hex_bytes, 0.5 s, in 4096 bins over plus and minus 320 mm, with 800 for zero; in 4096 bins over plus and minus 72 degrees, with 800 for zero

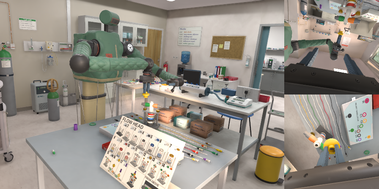R 48 338 1515, -1 100 -1, -78 -1 -63, 20. L 227 323 1794, -71 -1 -70, 70 0 -71, 80. Base. Camera 642, 1 23 97, 100 -5 0

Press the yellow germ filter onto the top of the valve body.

7BF63285480B804742E5B8018007FD80080080044C800800800
